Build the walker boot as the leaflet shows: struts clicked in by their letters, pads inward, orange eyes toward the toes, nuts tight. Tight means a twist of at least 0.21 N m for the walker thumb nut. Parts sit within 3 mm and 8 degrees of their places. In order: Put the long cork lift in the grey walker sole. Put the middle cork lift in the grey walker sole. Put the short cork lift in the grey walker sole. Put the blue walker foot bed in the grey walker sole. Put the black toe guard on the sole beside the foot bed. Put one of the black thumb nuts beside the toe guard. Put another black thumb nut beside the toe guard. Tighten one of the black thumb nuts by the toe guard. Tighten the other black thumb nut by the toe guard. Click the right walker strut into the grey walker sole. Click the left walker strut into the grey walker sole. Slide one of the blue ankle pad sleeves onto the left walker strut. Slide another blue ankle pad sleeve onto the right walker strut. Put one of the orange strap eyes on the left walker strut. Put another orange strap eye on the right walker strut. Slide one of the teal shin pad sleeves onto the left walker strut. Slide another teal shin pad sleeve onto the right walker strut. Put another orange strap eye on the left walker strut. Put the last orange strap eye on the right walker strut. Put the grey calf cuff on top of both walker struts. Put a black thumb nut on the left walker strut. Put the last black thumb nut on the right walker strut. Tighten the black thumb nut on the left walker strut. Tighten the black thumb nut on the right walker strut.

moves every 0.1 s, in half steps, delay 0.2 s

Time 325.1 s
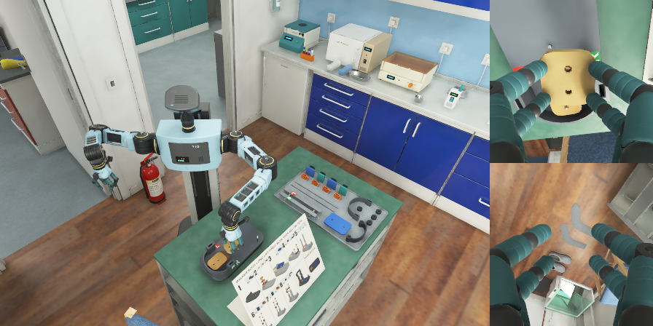C542 R327784522500600500597500476037t519474631i519527631m481527631r481473631e302754590 L481796446502600501561500421038t519523631i519470631m481470631r481524631e522744513

L438536465496480500500
L467538480496488502500
L490528492
hold
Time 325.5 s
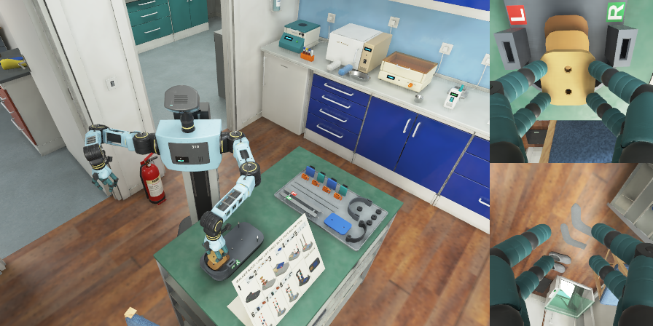C542 R327784522500600500597500476037t519474631i519527631m481527631r481473631e302754590 L466800437502600501573499431038t519523631i519470631m481470631r481524631e503746504

hold
hold
hold
hold
hold
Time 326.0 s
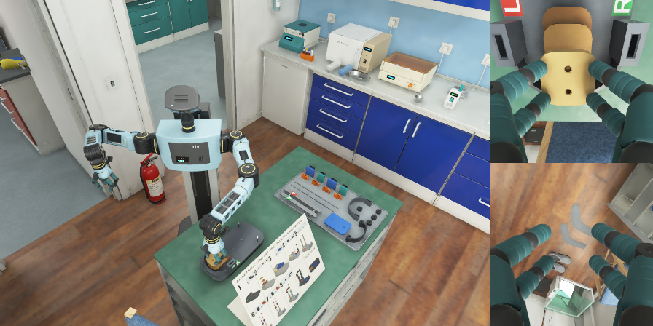C542 R327784522500600500597500476037t519474631i519527631m481527631r481473631e302754590 L465803436501600500574499432038t519523631i519470631m481470631r481524631e502747504

L506498504
hold
L506498504
hold
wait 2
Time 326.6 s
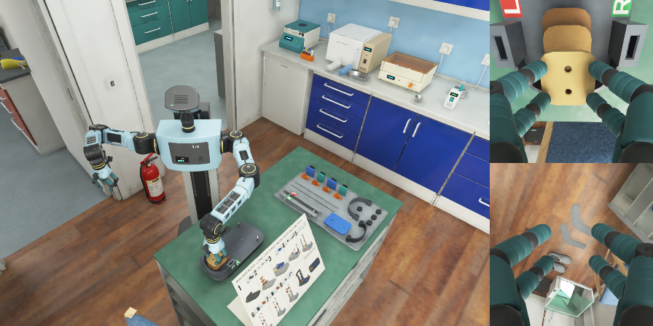C542 R327784522500600500597500476037t519474631i519527631m481527631r481473631e302754590 L466803436501600500574499432038t519523631i519470631m481470631r481524631e502747504

L502506502
L502514504502500498500
L502520504
L500520504
L500518504
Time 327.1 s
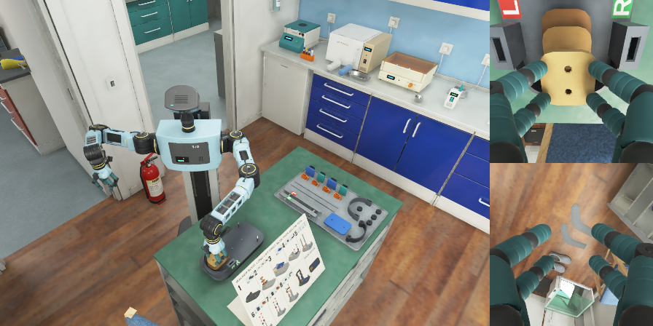C542 R327784522500600500597500476037t519474631i519527631m481527631r481473631e302754590 L466804437502600501574499432038t519523631i519470631m481470631r481524631e502748504

L502516504
L502516502
L502518502
L502518502
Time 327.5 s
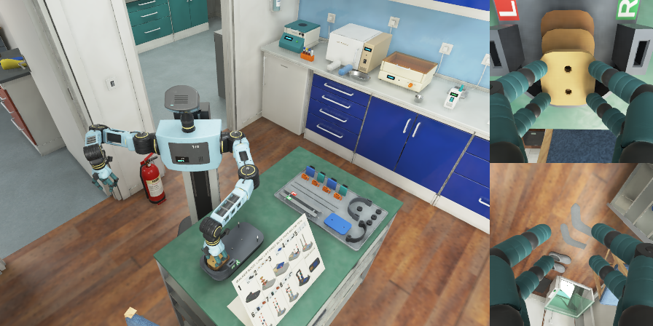C542 R327784522500600500597500476037t519474631i519527631m481527631r481473631e302754590 L466807437502600501574499432038t519523631i519470631m481470631r481524631e502749504

L502514502
L502508502
L502504502
hold
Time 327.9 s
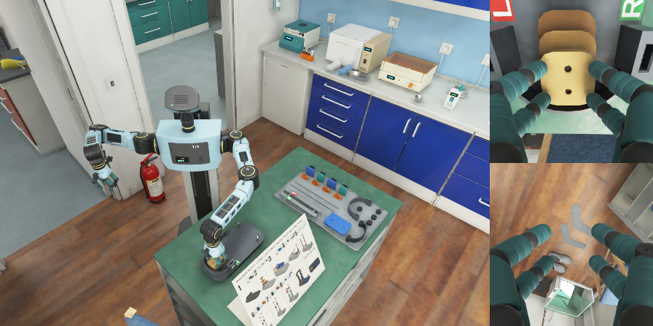C542 R327784522500600500597500476037t519474631i519527631m481527631r481473631e302754590 L466810437502600501574499432038t519523631i519470631m481470631r481524631e501751504

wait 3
Lt500494498i500516497m500515497r500489497
Lt500502499i500506499m500506499r500500499
Lt500508500i500499500m500499500r500507500
Lt500509500i500497500m500497500r500508500
Lt500507501r500508500
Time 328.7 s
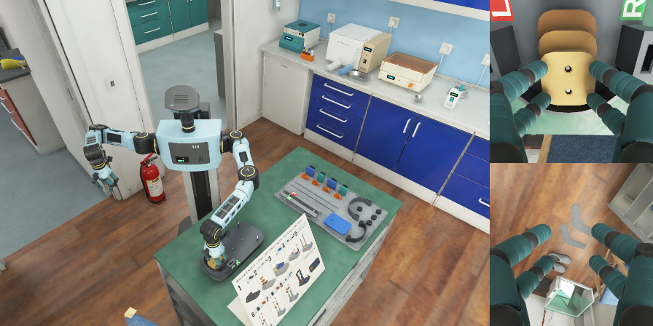C542 R327784522500600500597500476037t519474631i519527631m481527631r481473631e302754590 L465810437502600501574499432038t519525630i519470631m481471631r481525631e501751504

Lr500504500
Li500499500
hold
hold
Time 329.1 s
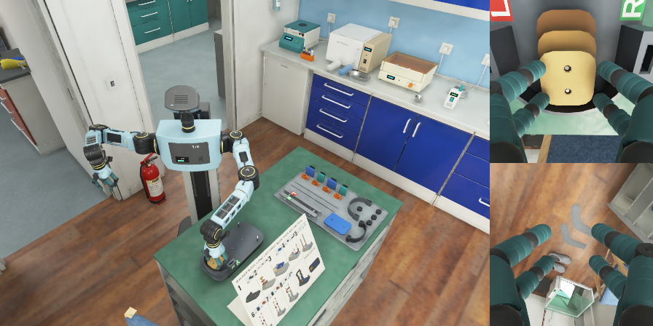C542 R327784522500600500597500476037t519474631i519527631m481527631r481473631e302754590 L466810437502600501574499432049t519533631i519468631m481468631r481532631e501751504

L502488502
L502476502
L502448502
L502426504
L502410504
L502408504
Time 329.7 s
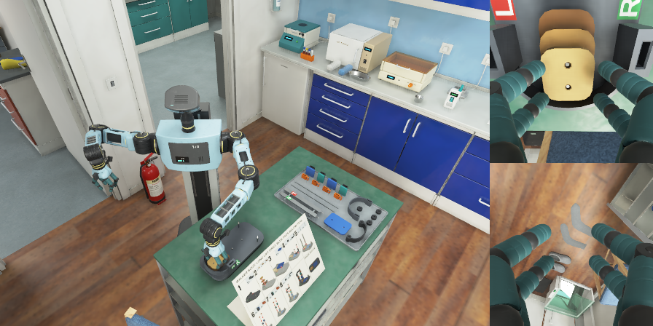C542 R327784522500600500597500476037t519474631i519527631m481527631r481473631e302754590 L466807437502600501574499432049t519533631i519468631m481468631r481532631e502749504

L502424502
L502444502
L502470502
hold
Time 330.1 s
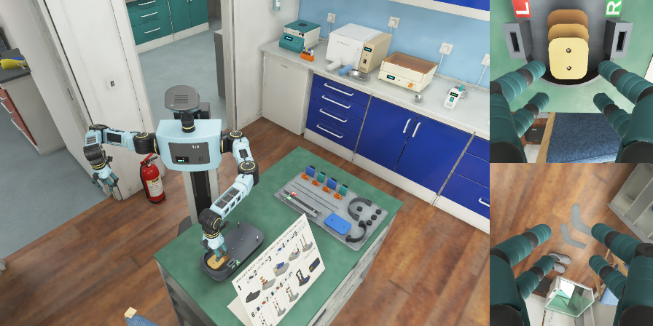C542 R327784522500600500597500476037t519474631i519527631m481527631r481473631e302754590 L465792437502600501574499432049t519533631i519468631m481468631r481532631e500742504

hold
hold
L502498504 B499501500
B493506500
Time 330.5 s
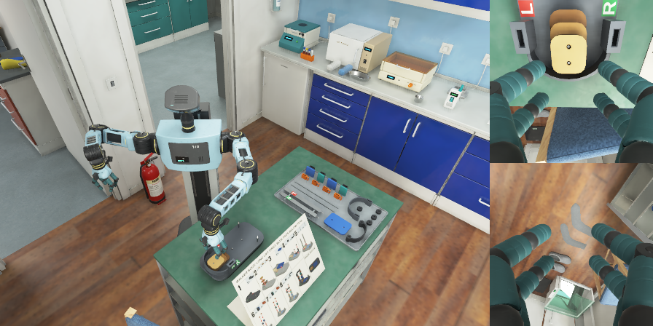C542 R327784522500600500597500476037t519474631i519527631m481527631r481473631e302754590 L466789437502600501574499432049t519533631i519468631m481468631r481532631e500742504

B483515500
B470525500
B461533499
B457537499
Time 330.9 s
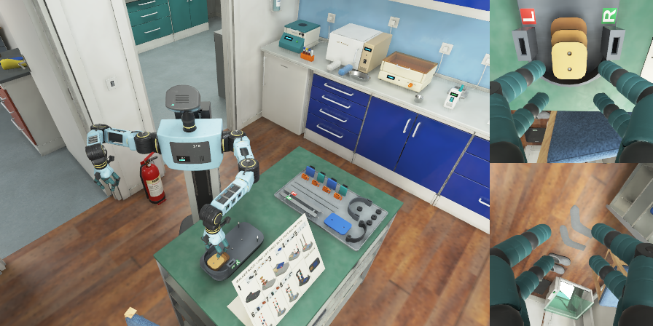C542 R332784527500600501597500476037t519474631i519527631m481527631r481473631e308754597 L470790442502600501574499432049t519533631i519468631m481468631r481532631e506741511

B458536499
B464531500
B474522500
B487511500
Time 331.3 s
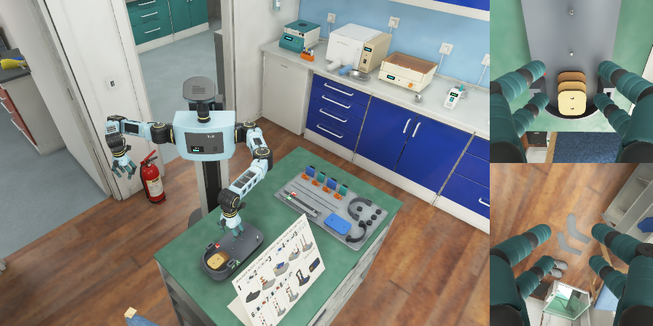C542 R346783545500600500597500476037t519474631i519527631m481527631r481473631e319754610 L484789459502600501573499432049t519533631i519468631m481468631r481532631e517741524

hold
hold
hold
hold
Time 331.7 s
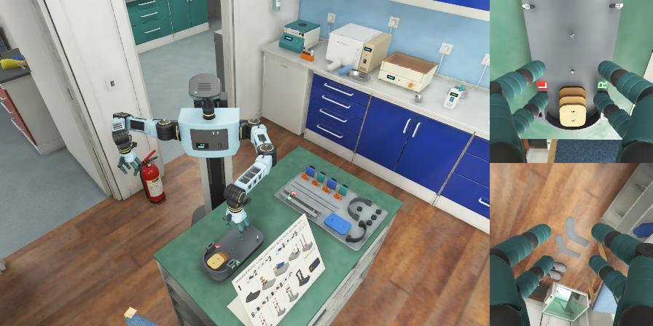C542 R349784549500600500597500476037t519474631i519527631m481527631r481473631e324754617 L487789463502600501573499432049t519533631i519468631m481468631r481532631e522742531

hold
hold
hold
hold
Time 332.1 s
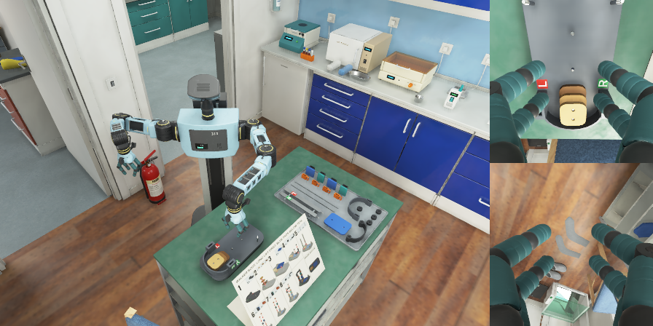C542 R349784549500600500597500476037t519474631i519527631m481527631r481473631e324754617 L487789464502600501573499432049t519533631i519468631m481468631r481532631e522741531

L504486502
L514474507500496500500t500506500i500494500m500494500r500506500
L541466516500486500500t500518500i500482500m500482500r500518500
L573470525500474500500t500520500i500479500m500479500r500521500
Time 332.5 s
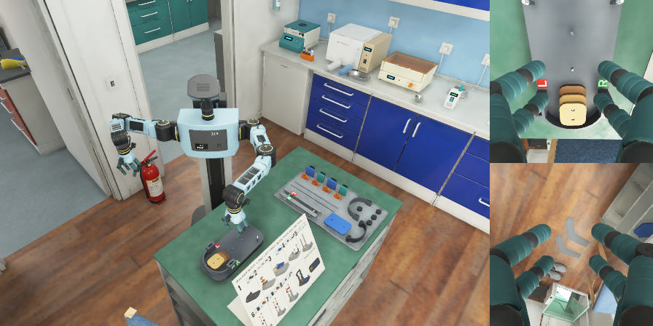C542 R349784549500600500597500476037t519474631i519527631m481527631r481473631e324754617 L487788463502600501574499432050t519533631i519467631m481467631r481533631e522741531

L607488533500462500500r500517500
L628506538500454502500
L640522543500450502500
L642528545500448502500t500501500
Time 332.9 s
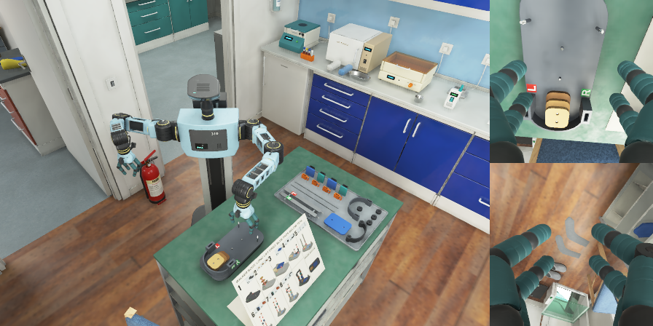C542 R349784549500600500597500476037t519474631i519527631m481527631r481473631e324754617 L501785468502600501585499447089t519553631i519448631m481448631r481552631e535740535

L642530545500448500500
L642528545502448500500
L642528545502448500500
L642528545502448500500
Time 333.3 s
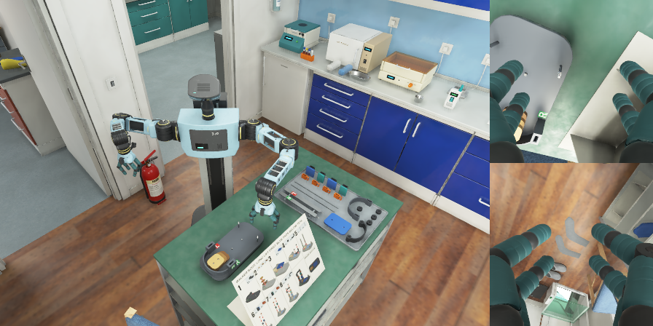C542 R349784549500600500597500476037t519474631i519527631m481527631r481473631e324754617 L524789475501600500596499474091t519554631i519447631m481447631r481553631e552743545

L640530544500448500500
L640528544500448500500
L640528544500448498500
L640528544500448498500
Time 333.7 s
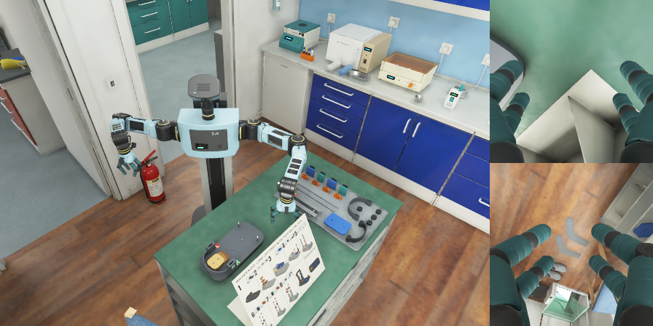C542 R349784549500600500597500476037t519474631i519527631m481527631r481473631e324754617 L545794481500600501600500499091t519554631i519447631m481447631r481553631e560745553

L640528543500448498500
L640528543500448500500
L640528543500448500500e516504535
L640528544500448498500
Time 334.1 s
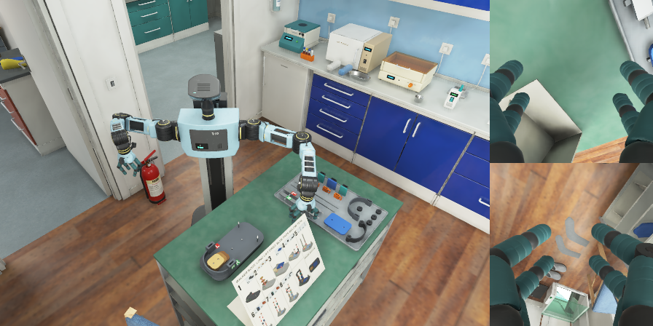C542 R349784549500600500597500476037t519474631i519527631m481527631r481473631e324754617 L571799488500600501595500532091t519554631i519447631m481447631r481553631e568749565

L640528544498448498500
L636530542498450498500
L622542540498454498500
L603552533500462498500
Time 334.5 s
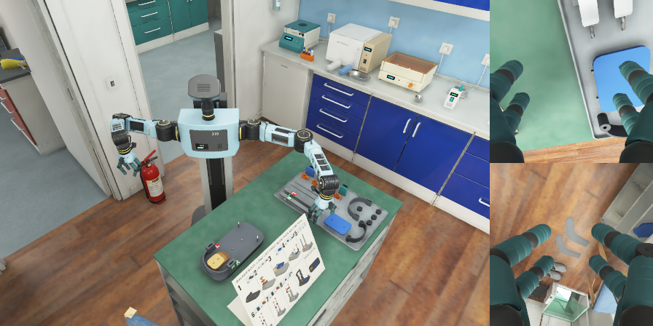C542 R349784549500600500597500476037t519474631i519527631m481527631r481473631e324754616 L591803495499600501583500555091t519554631i519447631m481447631r481553631e570749568

L569554523500474498500
L537546512
L514530505
hold
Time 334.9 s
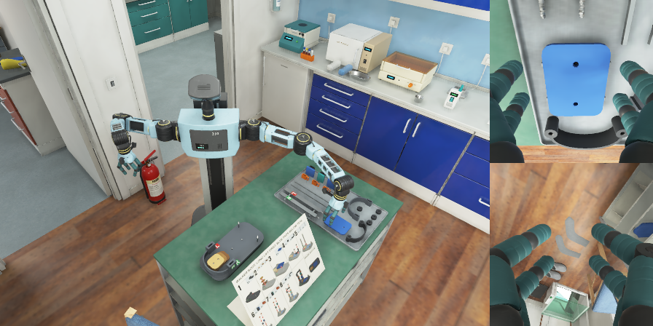C542 R349784549500600500597500476037t519474631i519527631m481527631r481473631e324754616 L607812500499600500569501572091t519554631i519447631m481447631r481553631e569752565

hold
hold
hold
hold
hold
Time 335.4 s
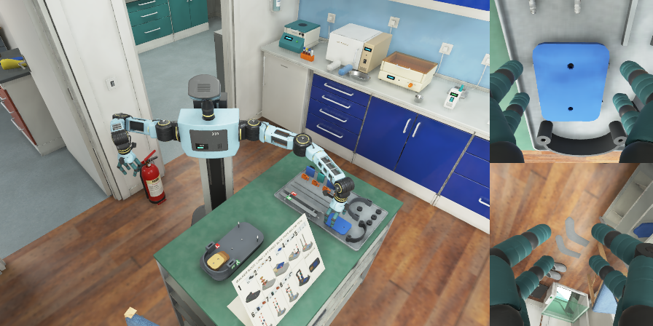C542 R349784549500600500597500476037t519474631i519527631m481527631r481473631e324754616 L608814500500600500569500572091t519554631i519447631m481447631r481553631e568753565

L496498500
hold
hold
L496498502
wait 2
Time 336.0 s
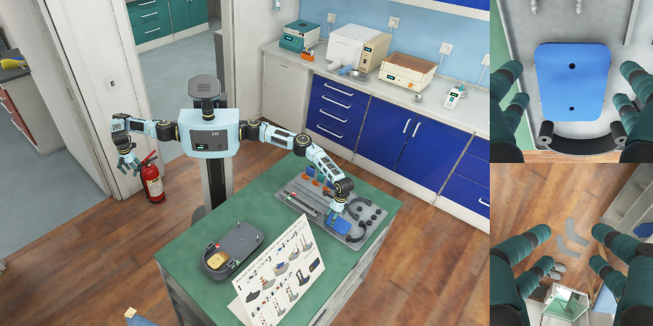C542 R349784549500600500597500476037t519474631i519527631m481527631r481473631e324754616 L608814500500600500569500572091t519554631i519447631m481447631r481553631e568753565

hold
L500504502
L502512502500498498500
L502526504
L502534504
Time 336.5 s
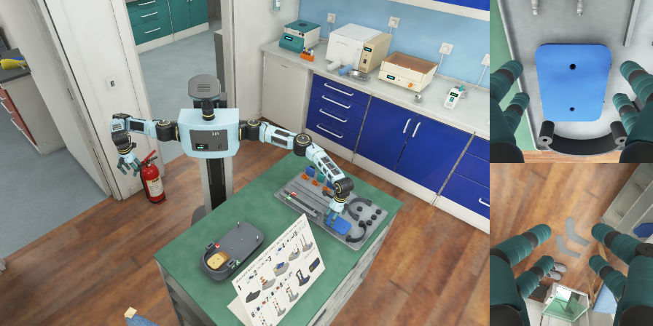C542 R349784549500600500597500476037t519474631i519527631m481527631r481473631e324754616 L607814500500600500569500572091t519554631i519447631m481447631r481553631e569753565

L500534504
L500528502
hold
hold
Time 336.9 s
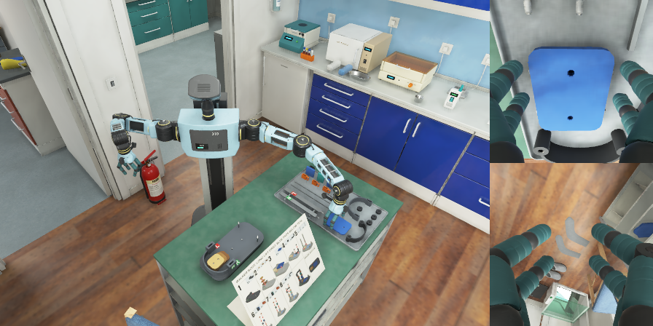C542 R349784549500600500597500476037t519474631i519527631m481527631r481473631e324754616 L608819500500600500569499573091t519554631i519447631m481447631r481553631e568755565

hold
Lt500495500i500507500m500507500r500494500
Lt500488500i500513500m500513500r500488500
Lr500488500
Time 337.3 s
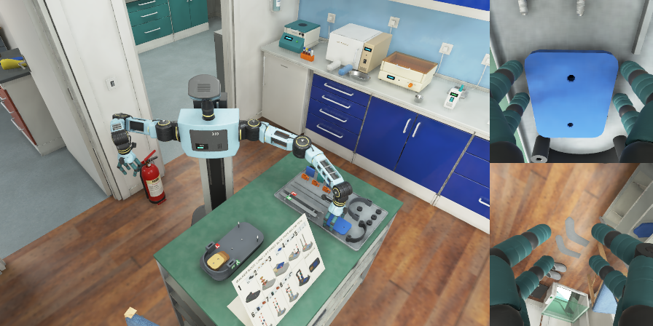C542 R349784549500600500597500476037t519474631i519527631m481527631r481473631e324754616 L608822500500600500569499573091t519554631i519447631m481447631r481553631e568756565

Lt499500500i500501500m500502500r500499500
Lt500498501i500507501m500507501r500494501
Lt500494501i500514501m500514501r500488501
Lt500490501i500516501m500516501r500484501
L500490502t500490500
L500478502
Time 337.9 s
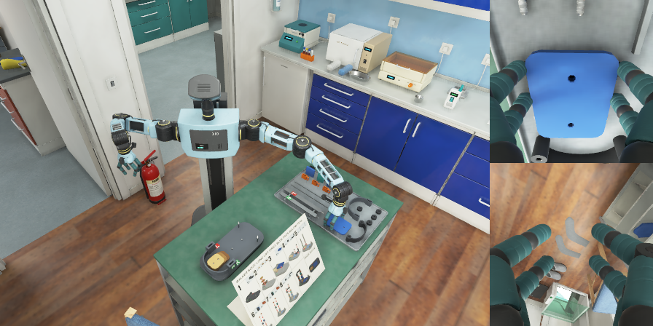C542 R349784549500600500597500476037t519474631i519527631m481527631r481473631e324754616 L608822500500600500569499573081t519550631i519452631m481452631r481549631e568756565

L498458502
L498442502
L498442502
L500452502
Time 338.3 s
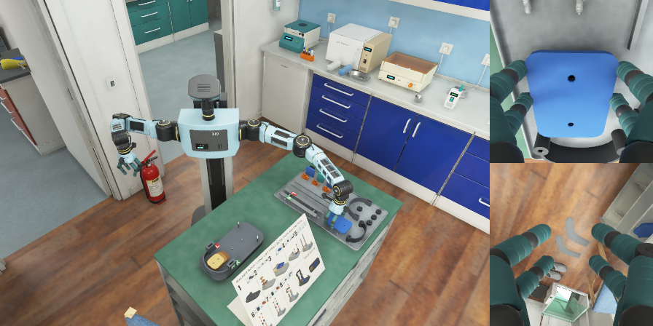C542 R349784549500600500597500476037t519474631i519527631m481527631r481473631e324754616 L608818500501600500569500573081t519549631i519452631m481452631r481549631e568755565

L498472502
hold
hold
hold
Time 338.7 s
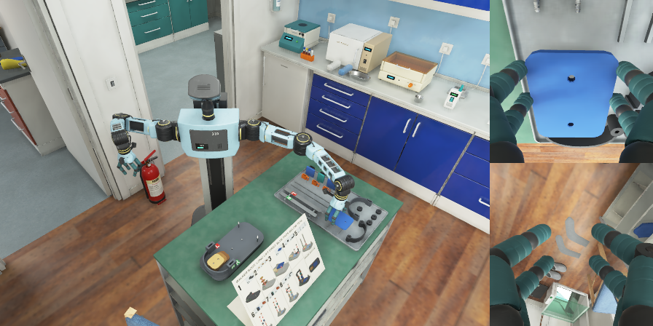C542 R349784549500600500597500476037t519474631i519527631m481527631r481473631e324754616 L608811500500600500569500573081t519549631i519452631m481452631r481549631e569752566

L496484504500502500500
L490472504500504500500
L464458508500512500500
L431456511500522500500
L397464517500534500500
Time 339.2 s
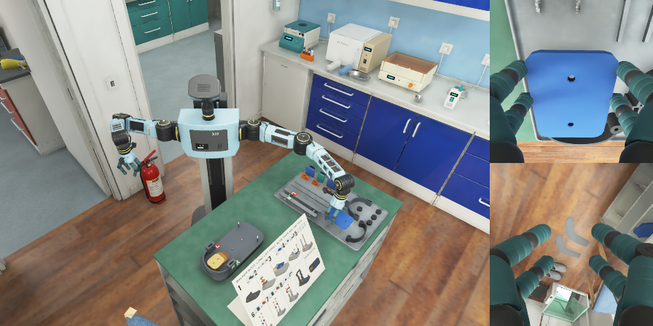C542 R349784549500600500597500476037t519474631i519527631m481527631r481473631e324754616 L607808500501600500570499572081t519549631i519452631m481452631r481549631e570751568

L371476520500544502500
L357488521500548502500
L351494521500550502500
L351498515502552502500
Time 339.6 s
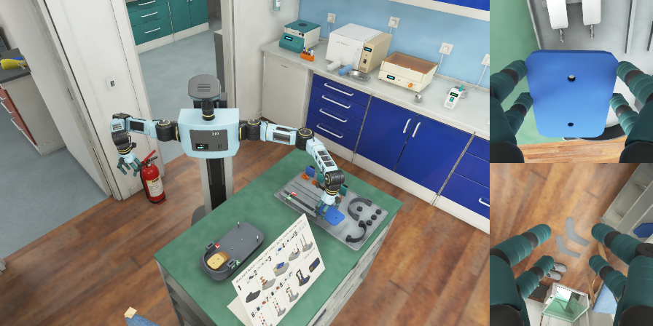C542 R349784549500600500597500476037t519474631i519527631m481527631r481473631e324754616 L594803502501600500580499560081t519549631i519452631m481452631r481549631e573750576

L352498507502552502500e498494498
L350498497502554504500e493490478
L350498487502554504500e488488461
L351498479500554504500e481488443
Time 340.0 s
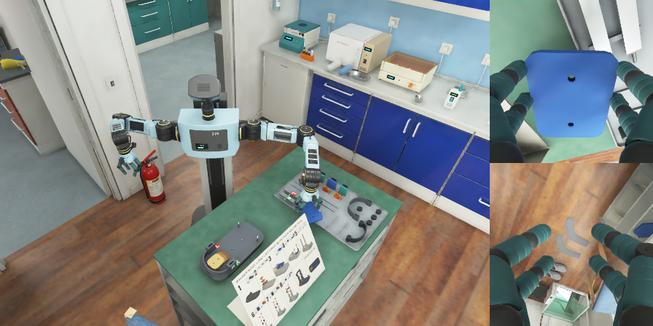C542 R349784549500600500597500476037t519474631i519527631m481527631r481473631e324754616 L567802504502600500595498532081t519549631i519452631m481452631r481549631e574750579

L353498469500554502500
L356498461500554502500
L360498452500554502500
L364498444500554502500
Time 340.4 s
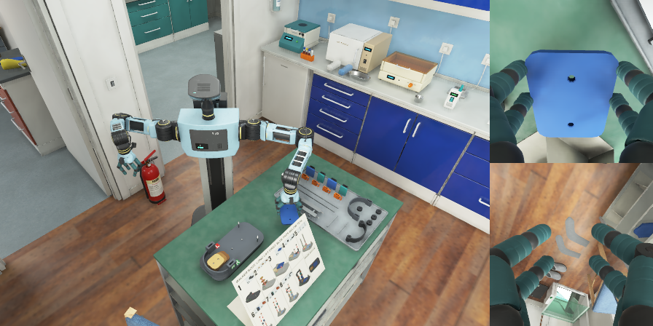C542 R349784549500600500597500476037t519474631i519527631m481527631r481473631e324754616 L543802500501600500600499502081t519549631i519452631m481452631r481549631e570748569

L367498436500554502500
L371498428500554502500
L376498420500552502500
L380498414498550502500
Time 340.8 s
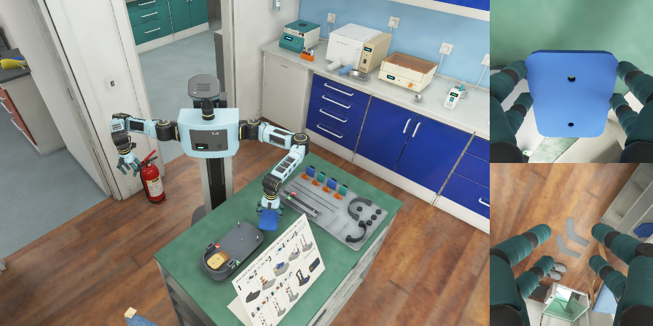C542 R349784549500600500597500476037t519474631i519527631m481527631r481473631e324754617 L521802490501600500596499472081t519549631i519452631m481452631r481549631e560747552

L384502413498550502500
L394514419498546502500
L409530432498538500500
L438540453496526500500
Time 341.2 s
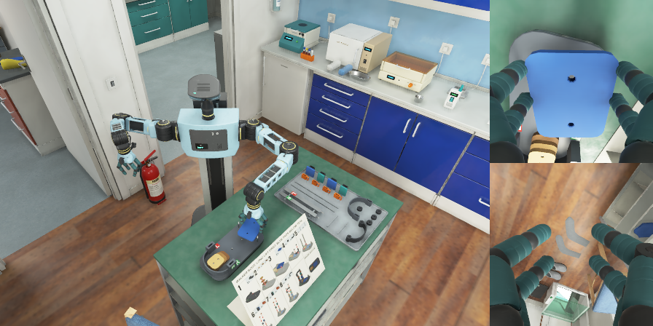C542 R349784549500600500597500476037t519474631i519527631m481527631r481473631e324754617 L502802475500600501584500446081t519549631i519452631m481452631r481549631e542747538

L465540474
L488528491496506502500
hold
hold
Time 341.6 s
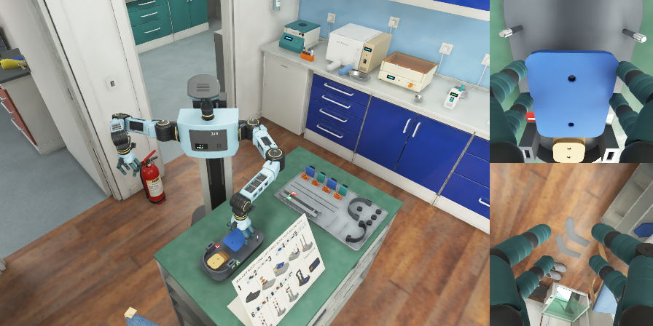C542 R349784549500600500597500476037t519474631i519527631m481527631r481473631e324754617 L491808468501600500575500434081t519549631i519452631m481452631r481549631e532750533

hold
hold
hold
hold
